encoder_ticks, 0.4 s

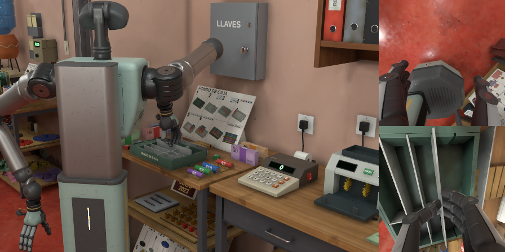R joints 110 26 -127 116 -64 -5 -144, 486 -167 867, 15 -12 -98, 74 -64 20, 0, tips 0 -8 144, 23 6 146, 0 6 146, -23 6 146. L joints 33 63 -121 99 -5 -32 -88, 134 371 508, 0 0 -100, 97 -25 0, 126, tips 0 76 145, 23 -74 147, 0 -74 147, -23 -74 147. Torso joints 711. Base. Camera -1549 -560 1518, 95 14 -26, 15 -99 0
3302,2341,607,3368,1319,1997,415,0,0,-8,144,23,6,146,0,6,146,-23,6,146,2419,2760,666,3174,1995,1684,1044,126,0,76,145,23,-74,147,0,-74,147,-23,-74,147,711,0,0,2048

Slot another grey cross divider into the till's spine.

3299,2331,608,3363,1314,1997,419,0,0,15,131,23,-10,138,0,-7,140,-23,-9,138,2420,2760,667,3174,1994,1684,1045,126,0,76,145,23,-74,147,0,-74,147,-23,-74,147,711,0,0,2048
